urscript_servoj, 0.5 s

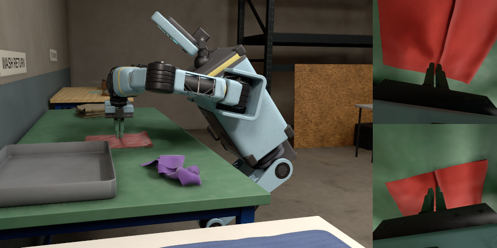R joints 135 28 -98 100 99 -85 -19, 515 -102 46, 0 0 -100, -100 0 0, 6. L joints 137 25 -101 98 -79 82 -18, 516 83 45, 0 -1 -100, -100 0 0, 6. Torso joints 287. Base. Camera 581 1567 339, -22 -96 -17, -97 22 1
servoj([2.3622, 0.4910, -1.7164, 1.7491, 1.7218, -1.4851, -0.3331]) # right
rq_move(241) # right
servoj([2.3955, 0.4366, -1.7608, 1.7185, -1.3842, 1.4376, -0.3220]) # left
rq_move(241) # left
set_torso([0.287])
set_base([0.000, 0.000, 0.0000])

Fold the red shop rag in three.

servoj([2.3710, 0.4421, -1.7085, 1.5309, 1.7512, -1.5242, -0.4998]) # right
rq_move(202) # right
servoj([2.3911, 0.3966, -1.7418, 1.4936, -1.3534, 1.4940, -0.5002]) # left
rq_move(201) # left
set_torso([0.288])
